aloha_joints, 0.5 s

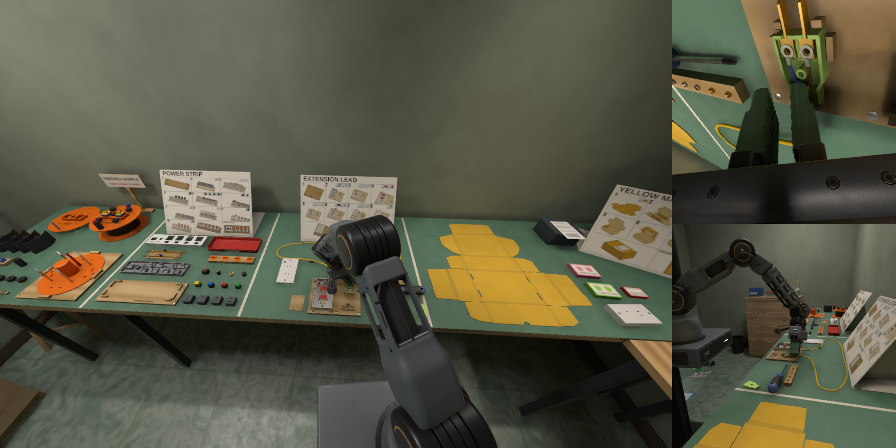R joints -19 51 91 -32 58 50, 519 74 38, -8 -50 -86, 13 85 -50, 14. Torso joints 509. Base. Camera 23 162 745, 75 -4 -65, -6 -100 0
[-0.340, 0.888, 1.585, -0.553, 1.012, 0.873, 0.15, 0.509, 0.000, 0.000, 0.000]

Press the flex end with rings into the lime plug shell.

[-0.334, 0.914, 1.580, -0.561, 0.993, 0.881, 0.15, 0.508, 0.000, 0.000, 0.000]
